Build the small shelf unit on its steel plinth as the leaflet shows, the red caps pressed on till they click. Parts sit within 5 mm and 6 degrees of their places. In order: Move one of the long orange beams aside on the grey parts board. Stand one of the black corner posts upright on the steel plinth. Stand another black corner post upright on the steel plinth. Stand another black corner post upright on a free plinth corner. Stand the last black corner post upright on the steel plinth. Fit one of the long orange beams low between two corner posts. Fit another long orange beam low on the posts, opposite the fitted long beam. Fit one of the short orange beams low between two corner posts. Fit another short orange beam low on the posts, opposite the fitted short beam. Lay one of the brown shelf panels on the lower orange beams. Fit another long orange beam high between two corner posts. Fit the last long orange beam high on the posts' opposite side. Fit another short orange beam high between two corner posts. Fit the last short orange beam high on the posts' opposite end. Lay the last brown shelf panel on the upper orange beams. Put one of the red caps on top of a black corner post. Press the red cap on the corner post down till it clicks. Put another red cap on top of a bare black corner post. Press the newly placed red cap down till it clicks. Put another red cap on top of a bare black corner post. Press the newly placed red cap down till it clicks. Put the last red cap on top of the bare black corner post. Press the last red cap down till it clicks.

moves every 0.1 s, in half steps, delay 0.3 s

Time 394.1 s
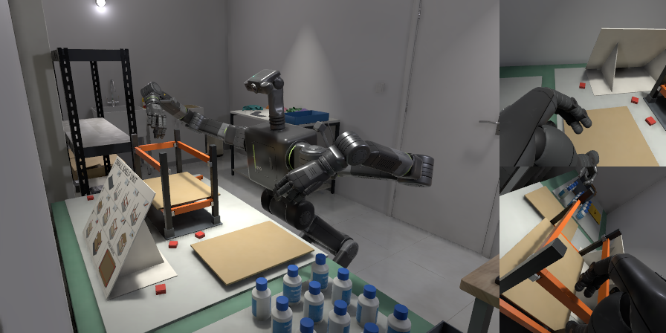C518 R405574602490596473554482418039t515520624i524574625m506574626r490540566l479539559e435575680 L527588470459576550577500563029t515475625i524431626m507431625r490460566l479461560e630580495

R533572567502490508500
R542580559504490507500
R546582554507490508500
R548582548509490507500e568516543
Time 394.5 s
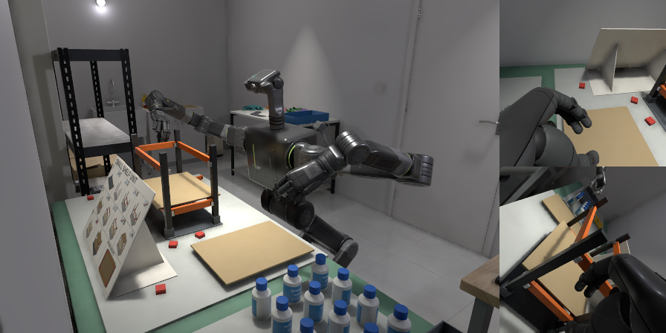C518 R405585622490594466560478423039t515520624i524574625m506574626r490540566l479539559e445581691 L527587470459577550577500563029t515475625i524431626m507431625r490460566l479461560e630580495

R550582545510490505500e568516536
R553582545512492504500e568514531
R554580547515492505500
R551580546518494503500
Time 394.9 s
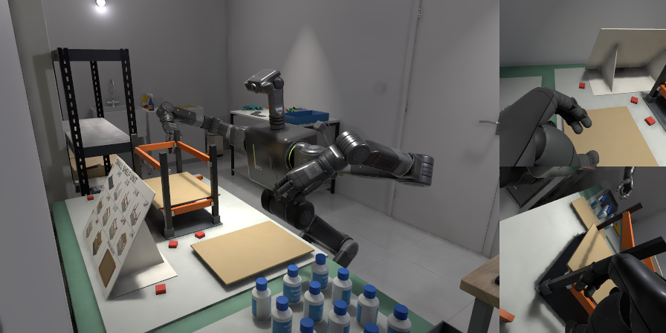C518 R415602633487594469566485427039t515520624i524574625m506574626r490540566l479539559e459584702 L527587470459577550577500563029t515475625i524431626m507431625r490460566l479461560e630580495

R546582542522494501500
R536566532519496500500
R516534516
hold
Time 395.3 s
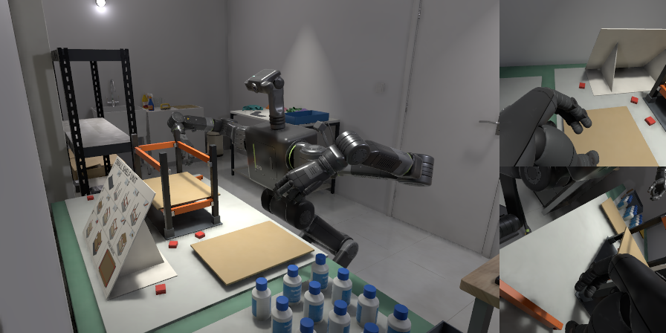C518 R426619643486597479570495429039t515520624i524574625m506574626r490540566l479539559e474586707 L527587470459577550577500563029t515475625i524431626m507431625r490460566l479461560e630579495

hold
hold
R499534498t500503500i500497500m500497500e499506498
R498566497502498499500t500505500i500495500m500494500e500504500
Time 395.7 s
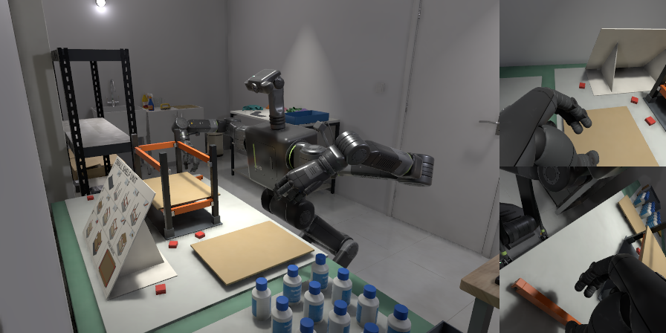C518 R429626647485598485571500430039t515520624i524574625m506574626r490540566l479539559e479585709 L527587470459577550577500563029t515475625i524431626m507431625r490460566l479461560e630579494

R496570498i500495500e497502499
R496550498t500504500i500495500m500494500
R497528499t500504500i500495500m500494500
R500518500t500504500i500495500m500494500
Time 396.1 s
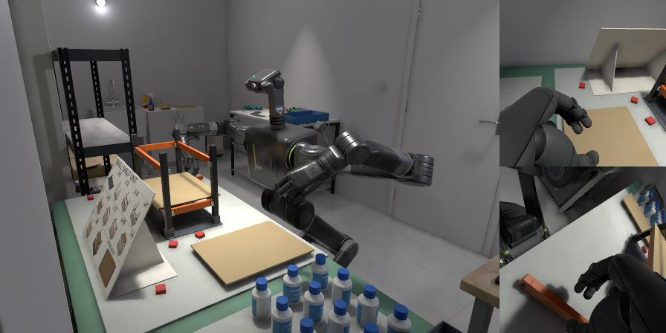C518 R429634647486598486572500430032t515523624i524570625m506570626r490540566l479539559e479586709 L527588470459577550577500563029t515475625i524431626m507431625r490460566l479461560e630579494

Rt500504500i500494500m500494500
R499502498t500504500i500494500m500494500
Rt500504500i500494500m500494500
Rt500504500i500494500m500494500
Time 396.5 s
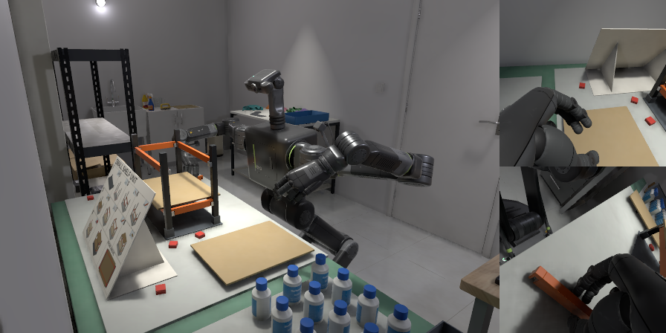C518 R429640647486598486572500430021t515528624i524564626m506563626r490540566l479539559e478586709 L527587470459577550577500563029t515475625i524431626m507431625r490460566l479461560e630579494

Rt500504500i500494500m500494499
Rt500505500i500494500m500496499
Rt500504499i499498499
Rt501512496i498495497m500495497r500500498l500500499
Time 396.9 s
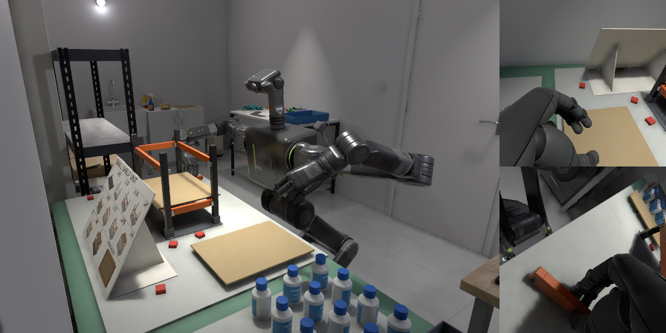C518 R429640647486598486572500430010t515532624i524558626m506557626r490540566l479539559e478585709 L527587470459577550577500563029t515475625i524431626m507431625r490460566l479461560e630579494

Rt502519493i498492496m500491495r500500497l501500497
Rt502521492i498490496m499490495
Rt502520493i498489496m499490495r500500497
Rr500500497l501500498
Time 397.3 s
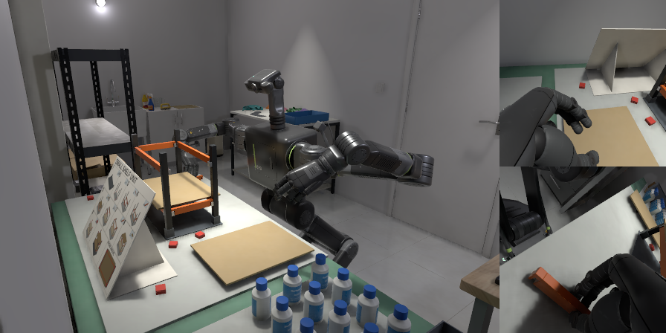C518 R429640647486598486572500430007t515533624i524555625m506555626r490540565l478539559e478585709 L527587470459577550577500563029t515475625i524431626m507431625r490460566l479461560e630579494

Rl500500498
Rl502498500
hold
hold
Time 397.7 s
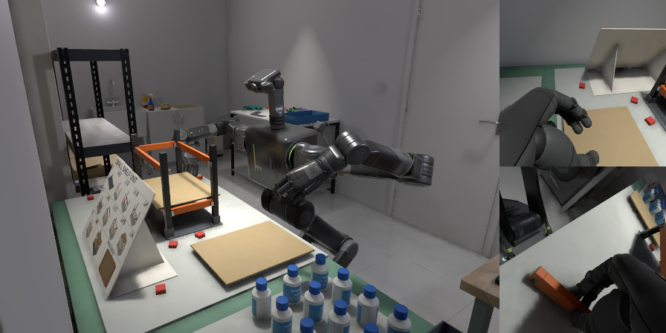C518 R429640647486598486572500430006t515534624i524555625m506554625r490540562l479539555e478585709 L527587470459577550577500563029t515475625i524431626m507431625r490460566l479461560e630579494

Rl501499501
hold
Rl501499501
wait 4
R499492498
R499482498
R499466498
R499456498
R497448499
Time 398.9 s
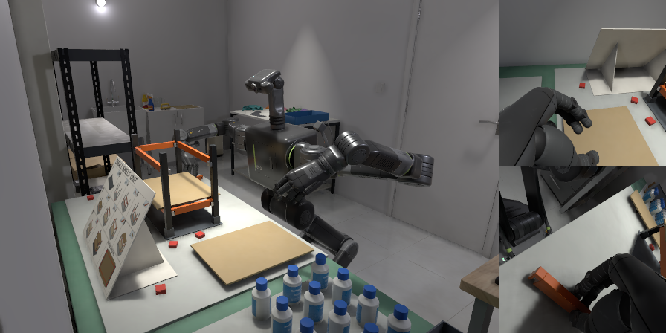C518 R429640647486598486572500430006t515534624i524555625m506554625r491540561l481536557e478585709 L527587470459577550577500563029t515475625i524431626m507431625r490460566l479461560e630579494

R499450498
R499466498
hold
hold
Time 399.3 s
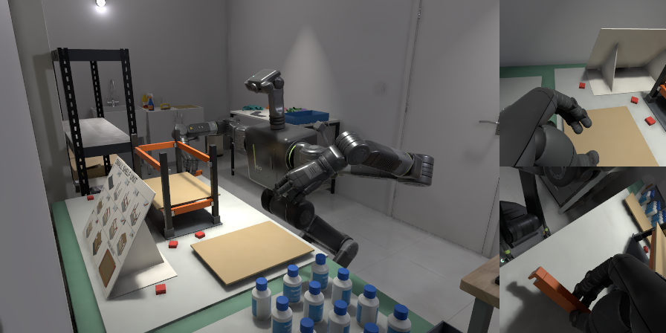C518 R429632647486598486572500430006t515534624i524555625m506554625r491540561l481536557e478585709 L527587470459577550577500563029t515475625i524431626m507431625r490460566l479461560e630579494

hold
hold
R496492500489502497500e508512502
R491484501475504494500
R485462498461504489500
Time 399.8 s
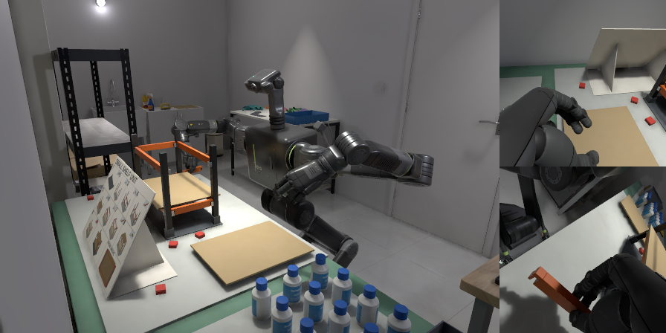C518 R429628647486598486572500430006t515534624i524555625m506554625r491540561l481536557e478585709 L527587470459577550577500563029t515475625i524431626m507431625r490460566l479461560e630579494

R479438492453500488500
R473416482454496490500
R468402470458492493500
R469396460462490495500e449504484
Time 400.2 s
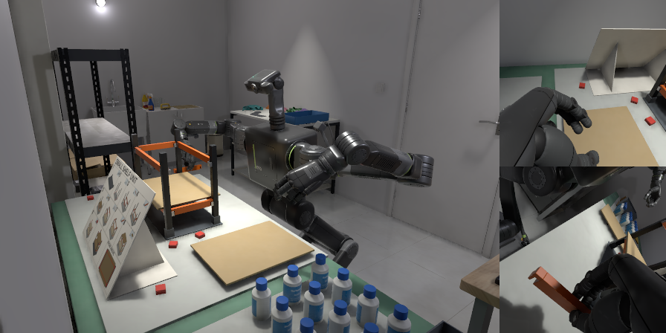C518 R427622646491594467570482431006t515534624i524555625m506554625r491540561l481536557e479587709 L527587470459577550577500563029t515475625i524431626m507431625r490460566l479461560e630580494

R475394454467490496500e447504483
R482394450471488499500
R488396449475488501500
R493400446478486502500
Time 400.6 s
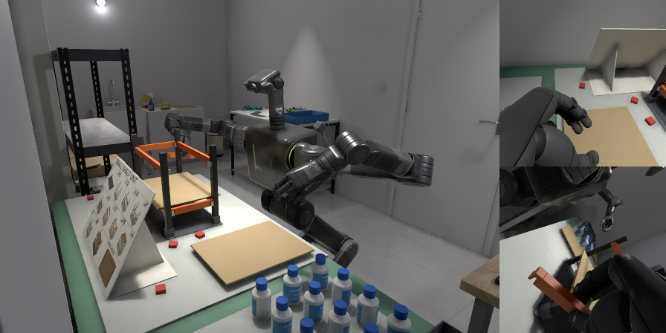C518 R422603639497581441572461443006t515534624i524555625m506554625r491540561l481536557e472587707 L527587470459577550577500563029t515475625i524431626m507431625r490460566l479461560e630580494

R497400441479486501500
R500402434480486502500
R502404429483486503500
R506410424486486504500
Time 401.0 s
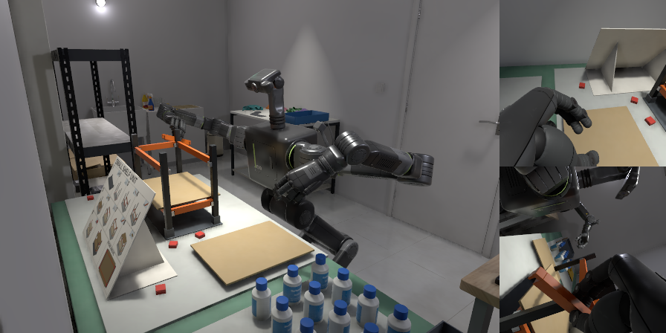C518 R420581628503570428577452457006t515534624i524555625m506554625r491540561l481536557e461586702 L527587470459577550577500563029t515475625i524431626m507431625r490460566l479461560e630579495

R508412420487486506500
R509418415488486507500
R512422411488486507500
R516430406491488505500
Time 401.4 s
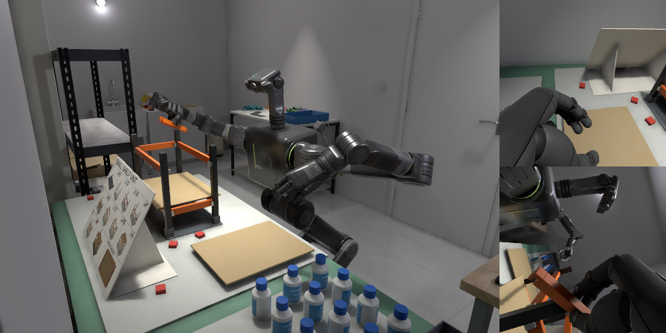C518 R421562614509562422582450470006t515534624i524555625m506554625r491540561l481536557e449581695 L527587470459577550577500563029t515475625i524431626m507431625r490460566l479461560e630579495

R518436403492488507500e450458432
R520444397495488508500e455452429
R522450393496490509500
R526460391499492510500
